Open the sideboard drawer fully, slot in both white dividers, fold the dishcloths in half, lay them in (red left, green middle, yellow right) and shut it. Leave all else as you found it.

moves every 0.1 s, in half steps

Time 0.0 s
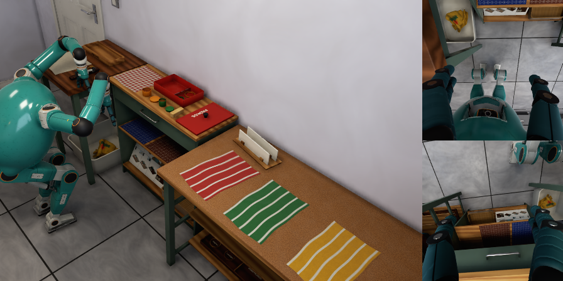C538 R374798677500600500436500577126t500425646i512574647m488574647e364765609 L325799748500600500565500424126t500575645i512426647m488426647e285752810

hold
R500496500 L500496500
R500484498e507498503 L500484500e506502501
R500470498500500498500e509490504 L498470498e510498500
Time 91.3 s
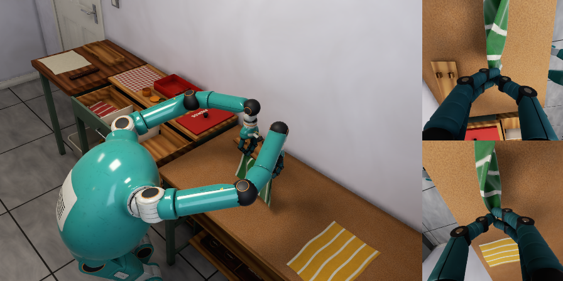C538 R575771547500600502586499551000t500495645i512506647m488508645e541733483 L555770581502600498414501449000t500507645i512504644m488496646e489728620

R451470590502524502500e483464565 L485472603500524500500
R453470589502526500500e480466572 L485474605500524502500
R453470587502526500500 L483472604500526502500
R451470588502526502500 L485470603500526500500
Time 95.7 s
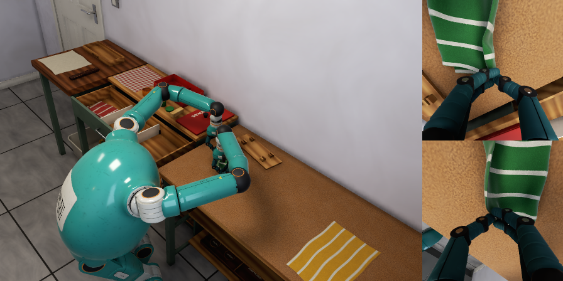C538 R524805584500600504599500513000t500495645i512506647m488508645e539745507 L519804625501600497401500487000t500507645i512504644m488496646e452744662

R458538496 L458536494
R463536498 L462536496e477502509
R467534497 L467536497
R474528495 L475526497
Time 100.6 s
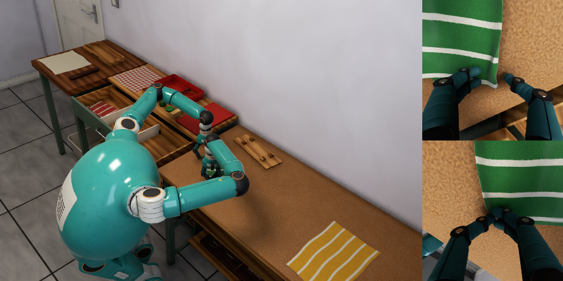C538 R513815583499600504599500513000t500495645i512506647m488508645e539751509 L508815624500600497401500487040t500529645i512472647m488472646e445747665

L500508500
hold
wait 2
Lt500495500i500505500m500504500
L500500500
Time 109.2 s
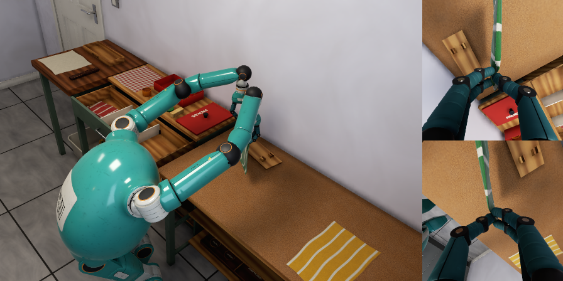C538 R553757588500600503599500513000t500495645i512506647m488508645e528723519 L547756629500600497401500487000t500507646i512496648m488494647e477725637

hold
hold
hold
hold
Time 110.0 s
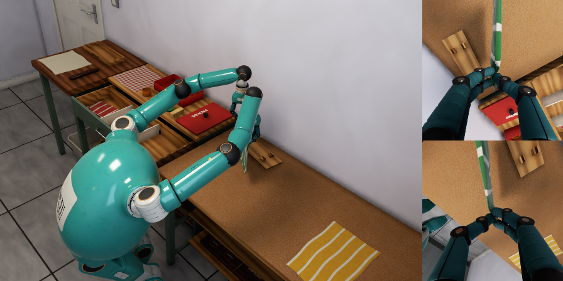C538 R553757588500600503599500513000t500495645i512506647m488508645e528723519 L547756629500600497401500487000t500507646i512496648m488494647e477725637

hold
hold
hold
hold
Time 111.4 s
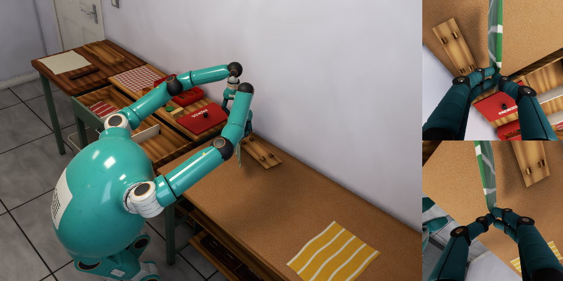C538 R542757598499600504598500517000t500495645i512506647m488508645e520723528 L535756639500600497401500483000t500507646i512496648m488494647e464725644

B473532526
B472533528
B473533528
B475531527
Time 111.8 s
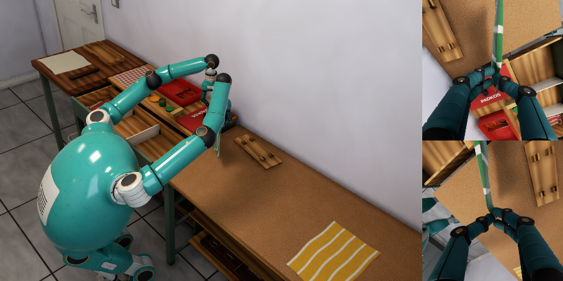C538 R519757616499600503597500525000t500495645i512506647m488508645e503723545 L509756656501600497403500475000t500507646i512496648m488494647e438725656

B477528524
B481524520
B485518515
B491511510
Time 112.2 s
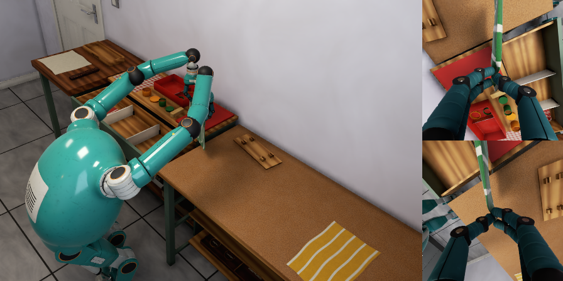C538 R501757629499600503595499531000t500495645i512506647m488508645e490723556 L488756668501600497405500469000t500507646i512496648m488494647e418725663

B496505505
B500504506
B502508513
B503515524
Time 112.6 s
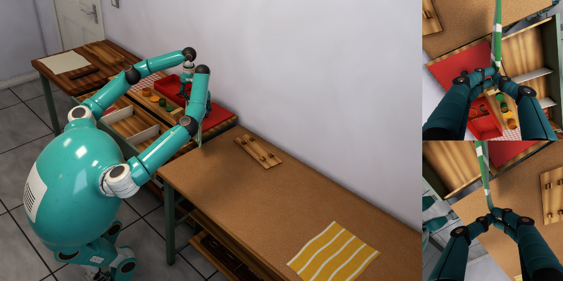C538 R498757633499600504594500534000t500495645i512506647m488508645e487723561 L484756672501600497406500467000t500507646i512496648m488494647e413725666

B503522534
B502527542
B503531548
B503533553
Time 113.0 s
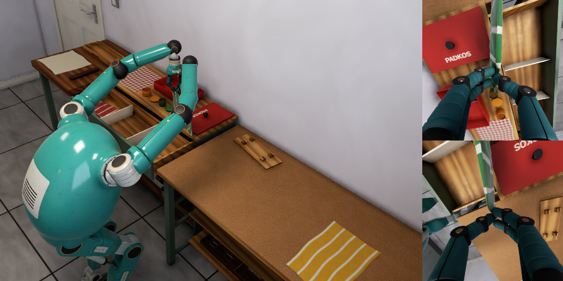C538 R483757653499600503590500543000t500495645i512506647m488508645e479723583 L466756690501600497410500457000t500507646i512496648m488494647e393725679

B503535556
B503536557
B504535556
B504533553
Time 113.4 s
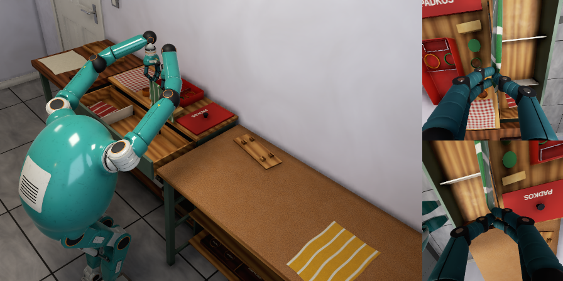C538 R452757685498600503581500559000t500495645i512506647m488508645e464723613 L428756718502600497419500441000t500507646i512496648m488494647e363725692

B503530548
B503526542
B502521534
B502515525
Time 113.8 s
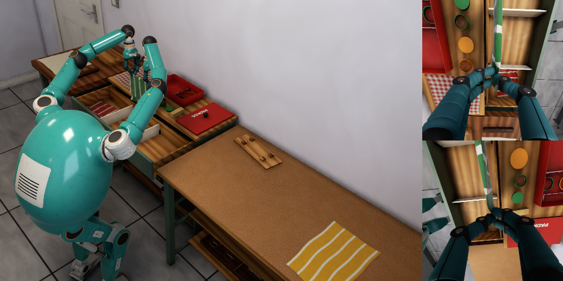C538 R430757702498600503573500568000t500496645i512506647m488508645e449723633 L402756732503600498427500432000t500507646i512496648m488494647e338725699

B501509515
hold
hold
hold
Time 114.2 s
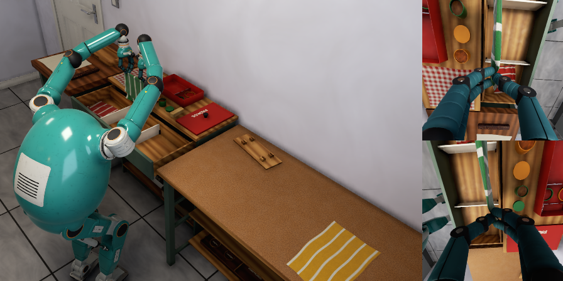C538 R423757706498600503571500571000t500496645i512506647m488508645e445723637 L394756735502600498429500429000t500507646i512496648m488494647e333725700

hold
hold
hold
hold
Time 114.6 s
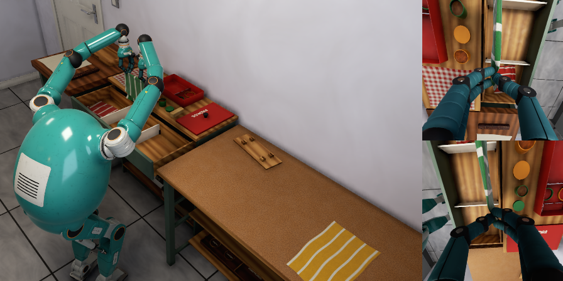C538 R423757706498600503571500571000t500496645i512506647m488508645e446723636 L394756735502600498429500429000t500507646i512496648m488494647e333725699

hold
R500500500 L500500500
hold
hold
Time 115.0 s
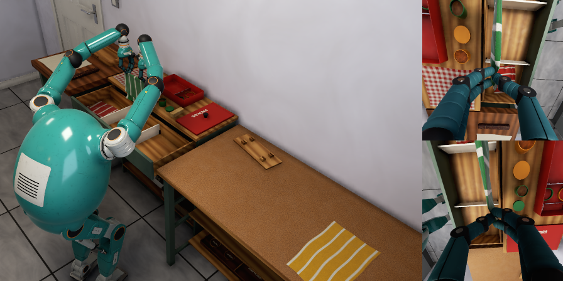C538 R423757706498600503571500571000t500496645i512506647m488508645e446723637 L394756735502600498429500429000t500507646i512496648m488494647e333725700

hold
hold
hold
hold
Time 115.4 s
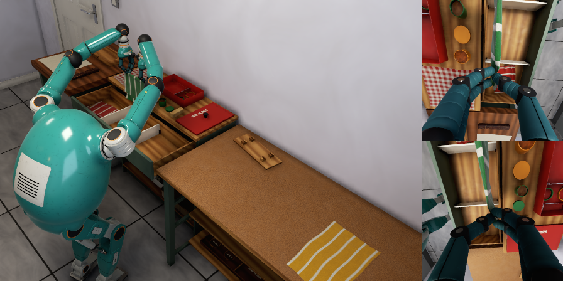C538 R423757706498600503571500571000t500496645i512506647m488508645e446723637 L394756735502600498429500429000t500507646i512496648m488494647e333725699

hold
hold
hold
hold
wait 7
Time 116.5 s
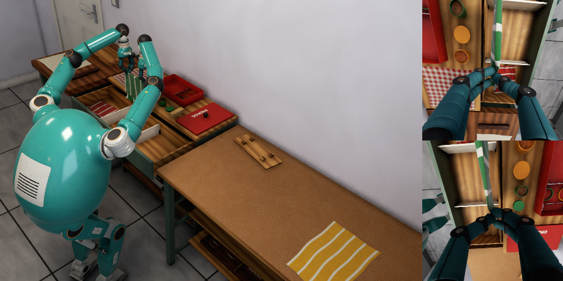C538 R423757706498600503571500571000t500496645i512506647m488508645e446723637 L394756735502600498429500429000t500507646i512496648m488494647e333725699

R485508485 L485508485e466498505
R469520468 L468518466e433500510
R448530447 L448528445e404506512
R435536432 L435536432e393510508
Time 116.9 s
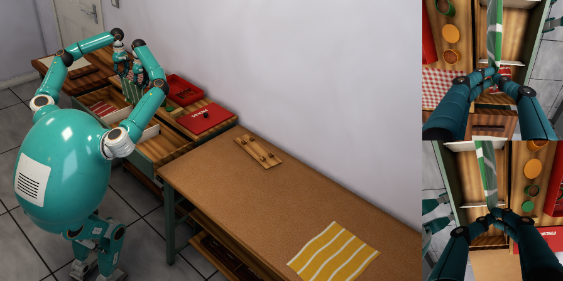C538 R417761700498600503571499571000t500496645i512506647m488508645e452724634 L388760729502600498429500429000t500507646i512496648m488494647e321725701

R429542425 L429540423e392516502
R427544425 L429544423e399514495
R433552432 L434550430
R443560442 L442560438498502500500
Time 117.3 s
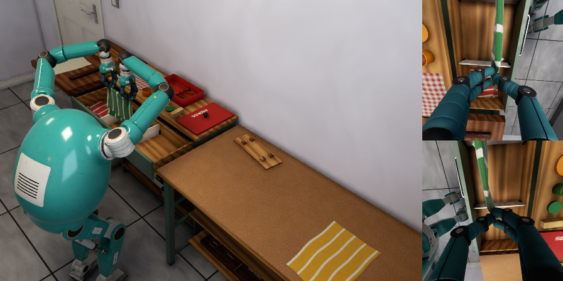C538 R400772682498600503571499571000t500496645i512506647m488508645e458728632 L371771712502600499429501429000t500507646i512496648m488494647e300728701

R454574454498502500500 L453572451
R462580465 L461580461
R472582473 L472582471
R482578483 L482578481
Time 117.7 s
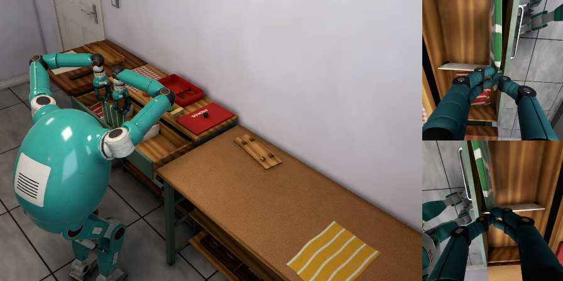C538 R393789675498600502571500570000t500496645i512506647m488508645e459736634 L364788704502600498429500430000t500507646i512496648m488494647e289733699

R495572495500500500500e507532503 L495570495500500498500
R508566507502498498500 L506564507502500498500
R518558519505500495500 L518558519503500495500
R526554527505500495500 L528554527505500495500
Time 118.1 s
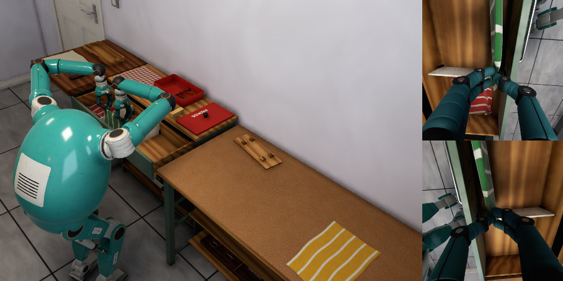C538 R395803677500600505571497570000t500496645i512506647m488508645e460743635 L366802706505600499429503430000t500507646i512496648m488494647e288739700

R535550531505500495500 L534550534507500494500
R540546537507500494500 L536546537507500492500
R541544539507500492500 L536544537507500492500
R541544539507500492500 L537546539507500494500
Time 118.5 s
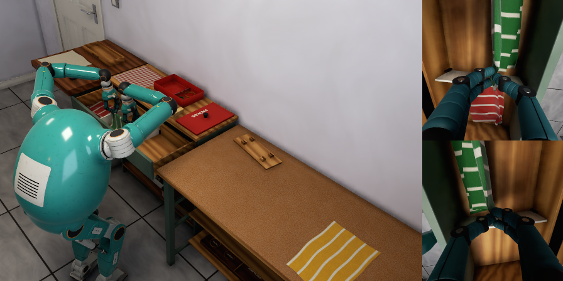C538 R403813685505600509571491570000t500496645i512506647m488508645e461748635 L374812714509600504429509430000t500507646i512496648m488494647e294745703

R538546537507500492500 L539546539509500492500
R540546537509500492500e502516500 L539546539509500492500
R538546537509500492500e502516500 L536544537509500492500e530520506
R538544535509500492500e500518500 L534544536507500492500
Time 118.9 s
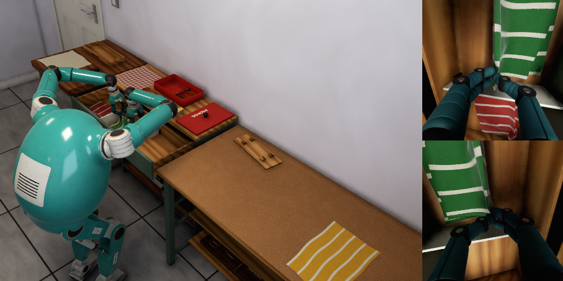C538 R411823693510599514570483569000t500496645i512506647m488508645e461752635 L383822723514599509430517431000t500507646i512496648m488494647e301750705

R533542530507500492500 L531542532507500492500
R528540527507500494500 L526542527507500494500
R525538523507500494500 L523538524507500494500
R525536521505500495500 L521536522507500494500
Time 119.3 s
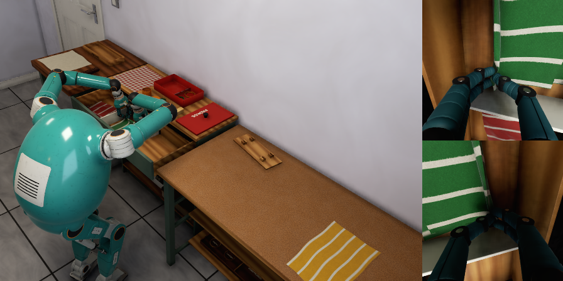C538 R417832699514597519569477568000t500496645i512506647m488508645e461757635 L389831728518597513430523432000t500507646i512496648m488494647e306756706

R520530516503500495500 L516528519505500495500
R513520512503500495500 L511522514503500495500
R508510507 L506510507
hold
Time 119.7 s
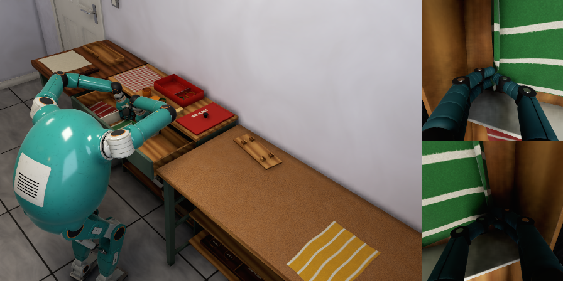C538 R420835702516597520569474568000t500496645i512506647m488508645e460760635 L391834731521597515431526432000t500507646i512496648m488494647e308759706

L500500502
R500500498
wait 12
Rt500511495i500488495m500497499 Lt500487494i500512495m500510496
Rt500498498i500501498m500506501 Lt500500497i500499498m500498498
Rt500479501i500519500m500520502 Lt500518500i500480500m500480500
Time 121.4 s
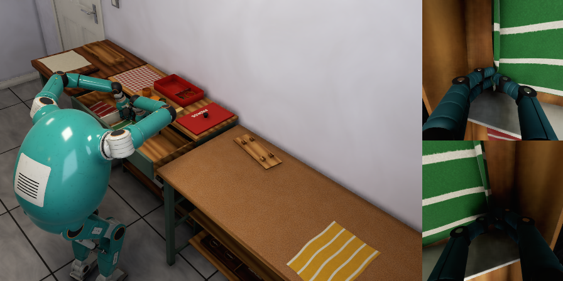C538 R420835701516597520569474568000t500494644i512507647m488510645e460760635 L391834731521597515431526432000t500508645i512495647m488493646e308759706

Rt500471501i500528500m500526502 Lt500526500i500472499m500477500
Rt500471501i500526500m500522501 Lt500528501m500474501
Lt500517500i500482500m500483500
Rt500487500i500507499 Lt500510500i500491500
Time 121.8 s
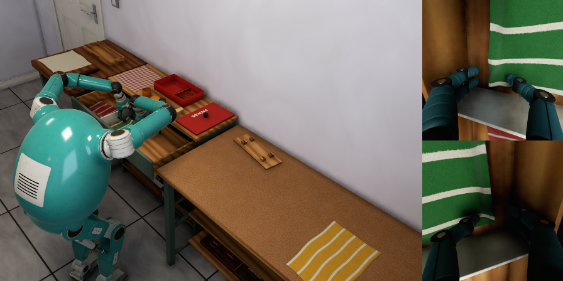C538 R420835701516597520569474568047t500469645i512533647m488534647e460760635 L391834731521597516431526432047t500533645i512469647m488468647e308759706

Rt500490500 Lt500507500
Rt500491500 Lt500506500
Rt500492500i500502500m500502500 Lt500506500
R500504500t500493501 L500502498
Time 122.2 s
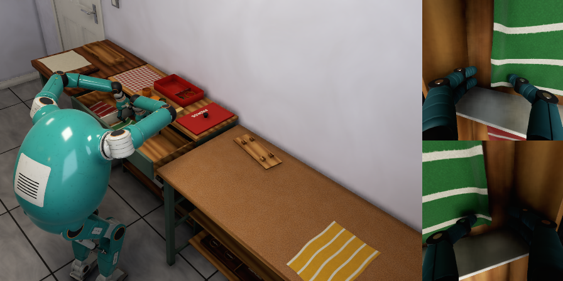C538 R420835701516597520569474568054t500463644i512534647m488535647e460760635 L391834731521597515431526432055t500537645i512465647m488464647e308759706

R500498500i500503500 L500496498
R498488498t500494501m500502500 L497486496
R495468497 L497466495
R492444493500500502500t500501500 L494444493500500500500t500498501
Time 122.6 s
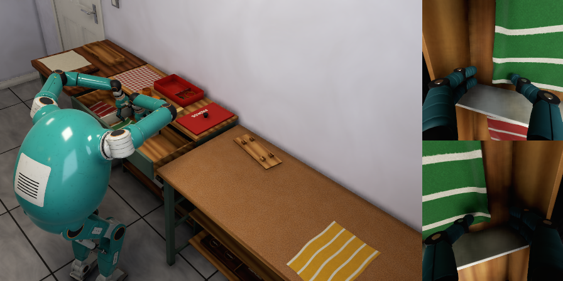C538 R419830701516597520569474568062t500458645i512536646m488536647e460758635 L390829730521597515431526432059t500541645i512465647m488464647e307757706

R488422490497500505500t500505500i500499500m500499500e507454496 L492424489497500505500t500496501e491458498
R485410487493500508500i500499500m500499500e505446497 L487412486493500508500t500496500e495450497
R483400485492500510500t500504500e503446495 L485402485491500508500e498450498
R482398483490500510500e503450493 L484398483488500511500e499452496
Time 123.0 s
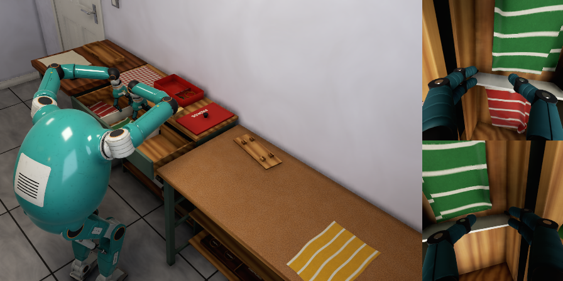C538 R416810698511598516570481569056t500462645i512536647m488536647e462748634 L387809727516598511430519431055t500537646i512465647m488464647e305747705

R484396483488498511500e499450494 L486394480488498511500
R496404482488496511500 L496404478490496510500
R522428479491492508500 L514428470489492508500
R553454479493484506500 L540454459491486506500
